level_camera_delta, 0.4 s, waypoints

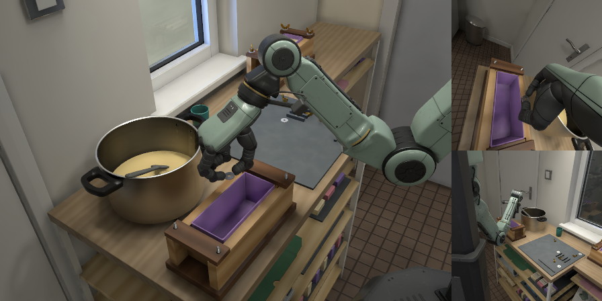R -19 549 646, 1 100 0, -91 1 -40, 6, tips 22 38 129, 24 72 131, 8 53 78, -14 51 69. Base. Camera 703, -3 60 80, 100 4 0

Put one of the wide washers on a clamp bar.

R478500367499501501494t501503499i500496498m500500500r500500500 B500500500
